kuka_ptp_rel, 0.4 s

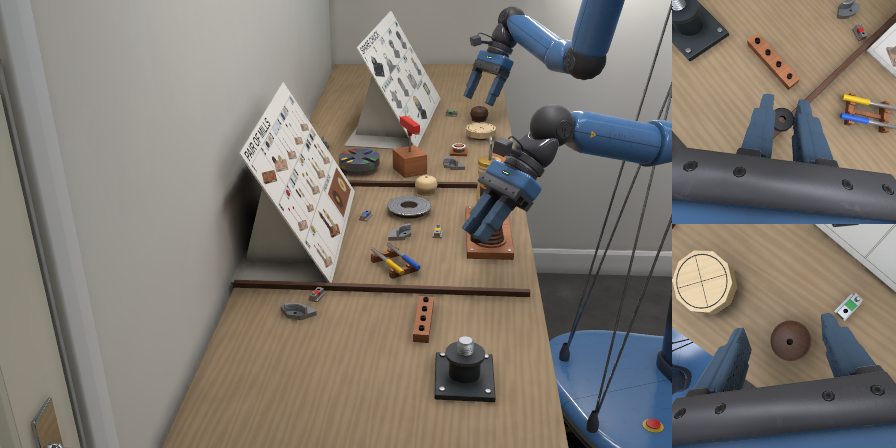R joints 82 8 95 31 -107 85, 243 -574 889, 47 18 -86, 36 -93 0, 73. L joints 3 6 101 -10 -64 -166, 622 283 952, 68 20 -70, 28 -96 0, 22. Torso joints 739. Base. Camera 1161 1468 1614, -21 -87 -45, -97 25 -4

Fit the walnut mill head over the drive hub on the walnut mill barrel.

L: PTP_REL {A1 -10.14, A2 -3.53, A3 14.08, A4 -0.20, A5 -10.87, A6 -0.63}
L: GRIP(12.6)
